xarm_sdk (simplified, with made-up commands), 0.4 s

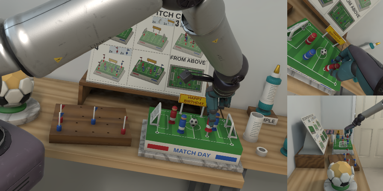R 599 -339 130, 8 -13 -99, 96 28 4, 6, tips 16 33 125, 16 61 126, 6 45 63, -10 43 56, -22 42 50. Camera -269 -376 540, 88 25 -40, 34 -93 15
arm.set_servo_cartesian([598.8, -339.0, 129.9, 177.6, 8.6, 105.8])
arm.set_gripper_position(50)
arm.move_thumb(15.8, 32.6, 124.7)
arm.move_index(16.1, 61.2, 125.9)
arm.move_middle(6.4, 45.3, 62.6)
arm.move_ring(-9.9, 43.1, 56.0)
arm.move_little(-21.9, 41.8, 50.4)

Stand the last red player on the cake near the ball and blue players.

arm.set_servo_cartesian([598.9, -339.5, 117.9, 177.5, 9.0, 105.9])
arm.set_gripper_position(0)
arm.move_thumb(17.1, 43.7, 121.6)
arm.move_index(17.3, 50.7, 122.4)
arm.move_middle(6.3, 45.3, 62.5)
arm.move_ring(-10.0, 43.3, 55.9)
arm.move_little(-21.5, 41.9, 50.3)
